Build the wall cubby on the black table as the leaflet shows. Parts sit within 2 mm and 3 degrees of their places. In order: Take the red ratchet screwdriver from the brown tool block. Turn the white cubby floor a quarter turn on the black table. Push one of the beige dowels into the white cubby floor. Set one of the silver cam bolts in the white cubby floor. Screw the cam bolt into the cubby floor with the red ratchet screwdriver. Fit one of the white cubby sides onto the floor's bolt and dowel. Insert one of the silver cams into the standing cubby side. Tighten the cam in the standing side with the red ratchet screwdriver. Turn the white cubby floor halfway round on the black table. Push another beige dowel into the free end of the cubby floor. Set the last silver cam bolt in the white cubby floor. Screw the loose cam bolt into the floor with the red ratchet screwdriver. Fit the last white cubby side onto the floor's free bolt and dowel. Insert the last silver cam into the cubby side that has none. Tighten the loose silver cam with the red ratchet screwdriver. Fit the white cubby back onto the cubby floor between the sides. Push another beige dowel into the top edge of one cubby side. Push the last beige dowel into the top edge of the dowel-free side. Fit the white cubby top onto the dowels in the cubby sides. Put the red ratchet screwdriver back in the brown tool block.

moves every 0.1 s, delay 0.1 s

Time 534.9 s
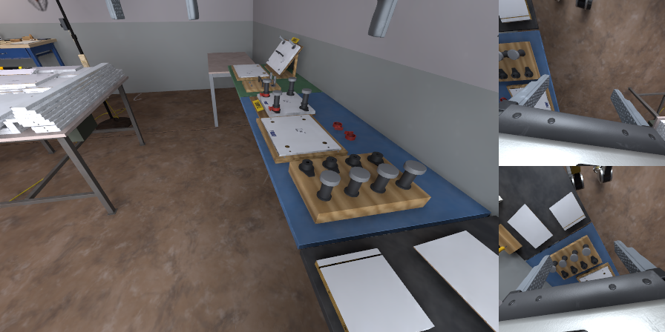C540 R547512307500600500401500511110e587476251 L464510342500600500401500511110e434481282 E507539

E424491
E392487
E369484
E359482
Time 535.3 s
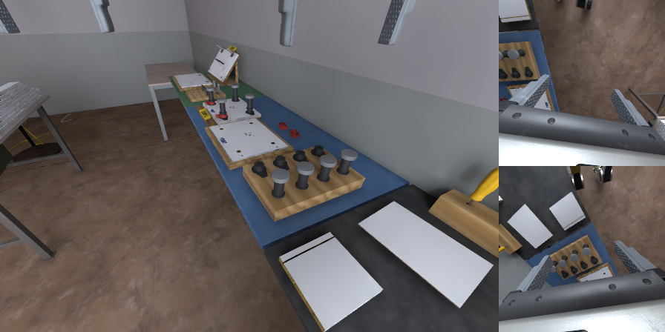C537 R519513317500600500402500479110e576477277 L429510324500600500402500479110e420482258 E489536

E363483
E382485
E413489
hold
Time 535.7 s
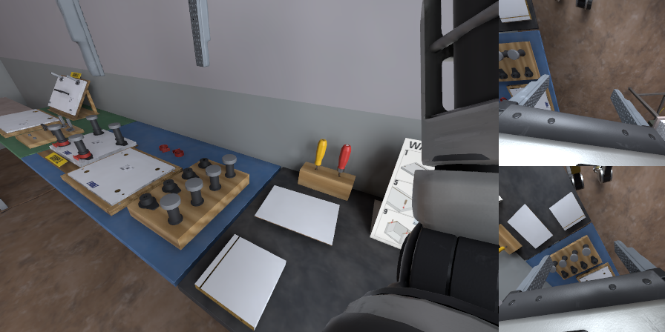C533 R469514313500600500428500430110e538479308 L389512271500600500429500430110e417484210 E456532

hold
hold
hold
hold
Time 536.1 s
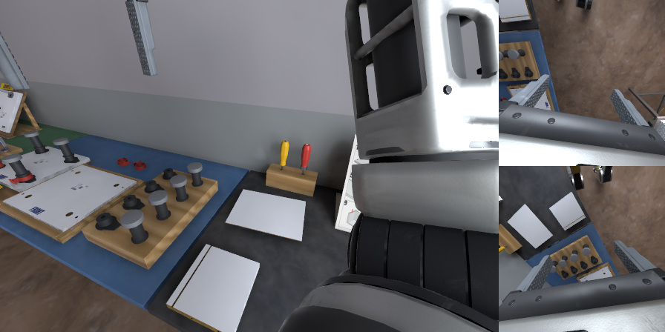C532 R459515308500600500437500422110e528479312 L384512257500600500438500422110e419484200 E450531

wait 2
R504504515498506504460e511510516
R509508532496514509460e523522531
R516513549493522513460e535533540
R522517556491527513478e541540538
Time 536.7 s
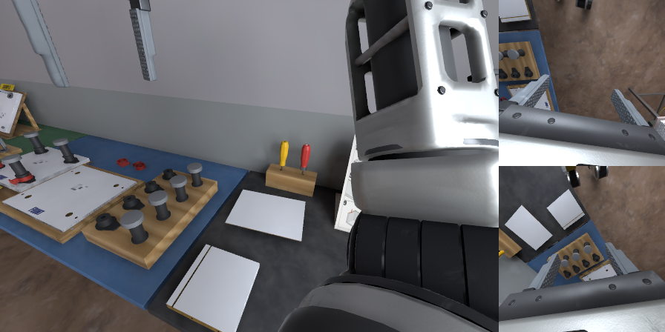C532 R460516315494600498430494428069e533483319 L384512257500600500438500422110e420484200 E450531

R526521557489531512500e543545534
R530524555488533509500e541544525
R533526552487535506500e539542517
R536528549487535503500e535542512
